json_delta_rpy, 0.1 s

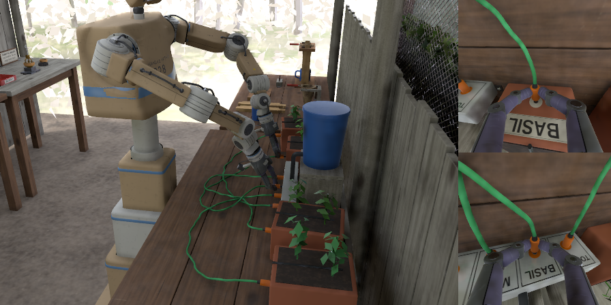R 514 -65 44, 45 25 -86, 1 96 28, 9, tips 0 -13 145, 0 13 145. L 510 176 57, 36 -14 -92, 0 99 -15, 8, tips 0 13 145, 0 -11 145. Base. Camera 586 -1469 809, -16 90 -41, 99 17 0

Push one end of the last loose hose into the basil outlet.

{"right": {"position": {"x": 3.0, "y": -0.5, "z": 0.6}, "grip": 0.00, "thumb": {"thumb_x": 0.0, "thumb_y": 3.0, "thumb_z": -1.5}, "index": {"index_x": 0.0, "index_y": -4.0, "index_z": -3.0}}, "left": {"position": {"x": 3.2, "y": 0.1, "z": 0.3}, "grip": 0.00, "thumb": {"thumb_x": 0.0, "thumb_y": -1.1, "thumb_z": -0.1}, "index": {"index_x": 0.0, "index_y": 1.4, "index_z": -0.1}}}
